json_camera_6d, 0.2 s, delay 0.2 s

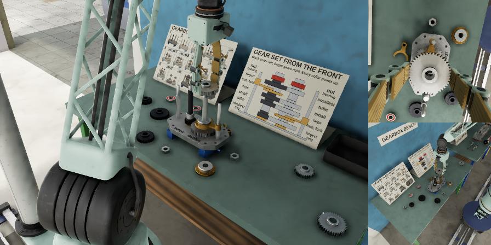R 78 -139 1173, 0 83 55, -69 40 -61, 86. Camera 798, 0 -83 -55
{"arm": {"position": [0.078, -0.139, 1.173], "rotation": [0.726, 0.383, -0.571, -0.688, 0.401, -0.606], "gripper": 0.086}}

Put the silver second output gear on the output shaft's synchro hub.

{"arm": {"position": [0.077, -0.128, 1.181], "rotation": [0.726, 0.382, -0.571, -0.688, 0.402, -0.605], "gripper": 0.076}}
